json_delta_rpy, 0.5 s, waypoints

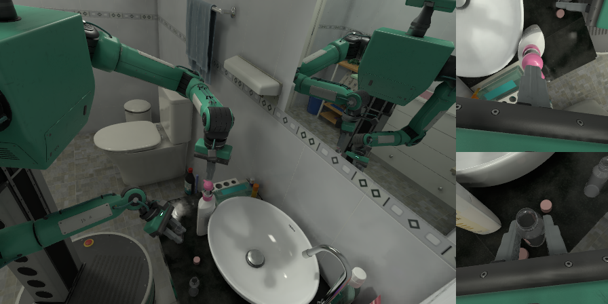R 428 -55 102, 73 -15 -67, -22 -98 -2, 30. L 514 45 298, -2 -7 -100, -97 26 0, 0. Base. Camera 487 -559 852, 10 80 -60, 99 -3 13

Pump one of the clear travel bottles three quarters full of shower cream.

{"right": {"position": {"x": -0.8, "y": 109.3, "z": 49.9}, "rotation": {"roll": -0.4, "pitch": -0.4, "yaw": 23.0}, "grip": 0.22}, "left": {"position": {"x": 0.1, "y": -0.2, "z": -0.1}}}
